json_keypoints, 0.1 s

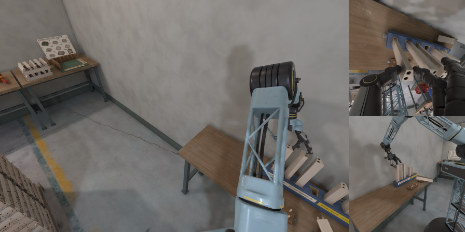R 538 -541 296, -40 -10 -91, -53 -79 31, 25, tips 0 -25 175, 30 94 176, 0 23 178, -30 95 176. Base. Camera 25 192 1020, 76 -10 -64, -13 -99 0
{"arm": {"points": [585.5, -529.5, 405.7, 549.5, -523.3, 289.2, 525.8, -558.6, 303.3], "thumb": [0.0, -24.8, 175.3], "index": [30.3, 94.3, 176.1], "middle": [0.0, 23.3, 177.8], "ring": [-30.3, 94.7, 176.1]}, "base": [0.0, 0.0, 0.000]}

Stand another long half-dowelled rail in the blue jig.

{"arm": {"points": [584.8, -527.8, 432.4, 551.2, -518.7, 314.4, 522.6, -561.3, 331.7], "thumb": [0.0, -31.8, 175.3], "index": [30.3, 105.3, 170.1], "middle": [0.0, 29.3, 177.8], "ring": [-30.3, 105.7, 170.1]}}
